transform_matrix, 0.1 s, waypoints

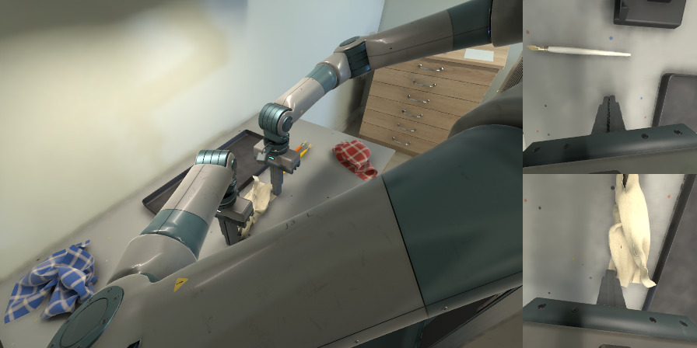R 519 76 794, 0 0 -100, 100 4 0, 0. L 510 299 797, 0 0 -100, 98 21 0, 3. Base. Camera 194 531 1378, 48 -56 -67, -79 -61 -5
right matrix: -0.038 0.999 -0.004 0.519 0.999 0.038 -0.002 0.076 -0.001 -0.004 -1.000 0.794; gripper: 0.000
left matrix: -0.208 0.978 0.001 0.510 0.978 0.208 0.003 0.299 0.002 0.002 -1.000 0.797; gripper: 0.003
base: 0.000 0.000 0.000

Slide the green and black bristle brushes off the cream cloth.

right matrix: -0.038 0.999 -0.006 0.519 0.999 0.038 -0.001 0.076 -0.001 -0.006 -1.000 0.794
left matrix: -0.211 0.977 -0.001 0.511 0.977 0.211 0.001 0.299 0.001 -0.001 -1.000 0.797; gripper: 0.000
base: 0.000 0.000 -0.001
